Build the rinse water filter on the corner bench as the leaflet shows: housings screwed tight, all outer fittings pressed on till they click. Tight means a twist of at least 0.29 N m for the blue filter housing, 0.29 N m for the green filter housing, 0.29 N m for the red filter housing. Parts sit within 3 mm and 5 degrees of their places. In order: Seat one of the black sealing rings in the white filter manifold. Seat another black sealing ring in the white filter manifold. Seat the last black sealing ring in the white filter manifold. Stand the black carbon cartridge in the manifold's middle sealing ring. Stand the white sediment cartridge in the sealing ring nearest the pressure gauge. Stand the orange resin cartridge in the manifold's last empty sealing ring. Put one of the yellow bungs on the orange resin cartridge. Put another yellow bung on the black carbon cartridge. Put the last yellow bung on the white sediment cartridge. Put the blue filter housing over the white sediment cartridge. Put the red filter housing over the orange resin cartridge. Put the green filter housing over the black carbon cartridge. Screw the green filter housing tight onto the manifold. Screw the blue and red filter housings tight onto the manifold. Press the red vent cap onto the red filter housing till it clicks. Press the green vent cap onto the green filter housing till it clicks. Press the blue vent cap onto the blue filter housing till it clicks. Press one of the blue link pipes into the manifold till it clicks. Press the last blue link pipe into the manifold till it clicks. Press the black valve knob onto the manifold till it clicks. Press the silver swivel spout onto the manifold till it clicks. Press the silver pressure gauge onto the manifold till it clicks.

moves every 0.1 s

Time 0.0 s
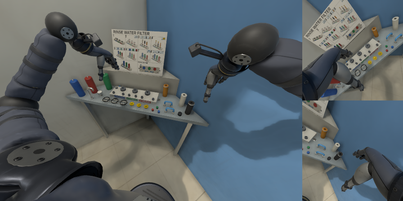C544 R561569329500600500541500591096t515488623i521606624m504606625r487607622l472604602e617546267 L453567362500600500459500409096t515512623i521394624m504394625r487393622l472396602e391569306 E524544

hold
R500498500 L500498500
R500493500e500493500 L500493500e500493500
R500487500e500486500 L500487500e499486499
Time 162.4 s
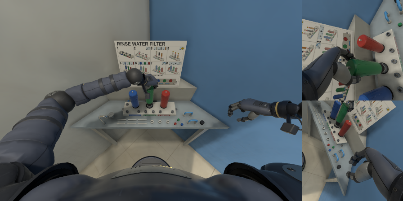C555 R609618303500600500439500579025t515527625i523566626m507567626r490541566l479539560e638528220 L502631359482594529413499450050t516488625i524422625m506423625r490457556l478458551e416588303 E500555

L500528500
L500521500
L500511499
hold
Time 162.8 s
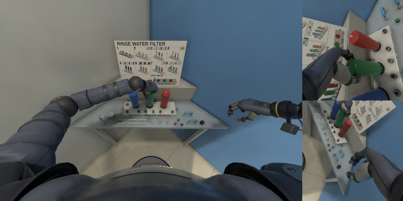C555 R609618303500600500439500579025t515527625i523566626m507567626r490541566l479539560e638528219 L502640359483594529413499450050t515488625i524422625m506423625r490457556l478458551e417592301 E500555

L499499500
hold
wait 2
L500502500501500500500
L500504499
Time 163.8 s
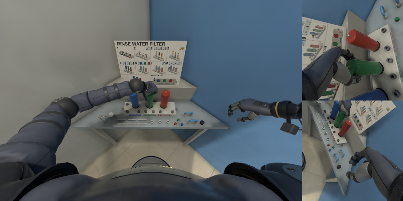C555 R609618303500600500439500579025t515527625i523566626m507567626r490541566l479539560e638528220 L502643359483594530413500450050t515488625i524422625m506423625r490457556l478458551e416593300 E500555

L500500500
hold
L499500500500503500500
L499500499500517500500
L498501498500532500500
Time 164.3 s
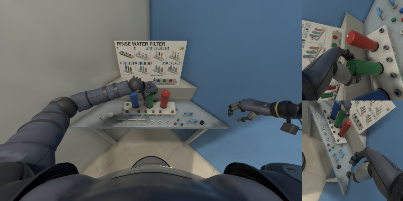C555 R609618303500600500439500579025t515527625i523566626m507567626r490541566l479539560e638528220 L502643359486594532408500460050t515488625i524422625m506423625r490457556l478458551e415592300 E500555

L497501499499536500500
L497500499499534500500
L497500500500534500500
L497501500500535500500
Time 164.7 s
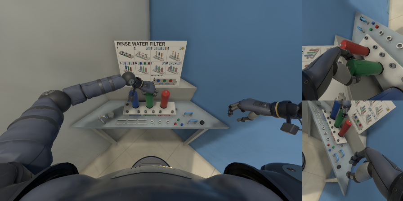C555 R609618303500600500439500579025t515527625i523566626m507567626r490541566l479539560e638528220 L502643359503594535401499512050t515488625i524422626m506423625r490457556l478458551e413585303 E500555

L497501501499536500500
L497500501499538500500
L497500501500533500500t500486498i499507499m500508498
L499500500500519500500t500498500i500501500m500502500
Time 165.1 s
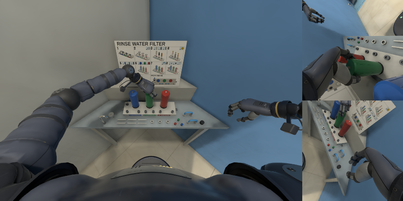C555 R609618303500600500439500579025t515527625i523566626m507567626r490541566l479539560e638528220 L502643358521594528420500560050t516488624i524422626m506423626r490457556l478458551e421586306 E500555

L499500500t500501500i500499500m500499500
Lt499502500i500498500m500498500
Lt499503500i500497500m500497500
L500500500t499506500i500494500m500493500r500501502l500501501
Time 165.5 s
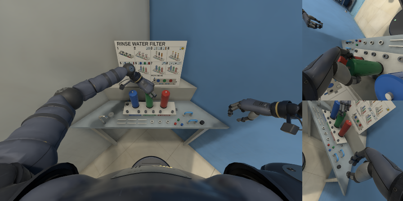C555 R609618303500600500439500579025t515527625i523566626m507567626r490541566l479539560e638528220 L502643359522594527424500564056t516490624i524419626m506420626r490457556l478458551e423586307 E500555

R500500500 Lt500507500i500491500m500488499l501503503
Lt500504500i500493500m500492500r500500505l500501504
Li500497500m500496500r500501504l501502504
Lr500501507l501501505
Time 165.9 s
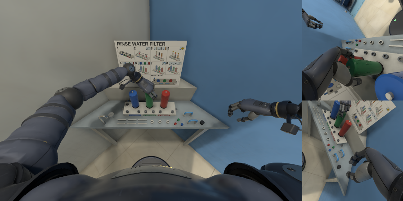C555 R609618303500600500439500579025t515527625i523566626m507567626r490541566l479539560e638528219 L502643358522594527424500564071t515496625i524411626m506410626r490458559l478460554e423586306 E500555

Ll501501504
Lm500501500r500501504
Lr500500502l500500502
hold
hold
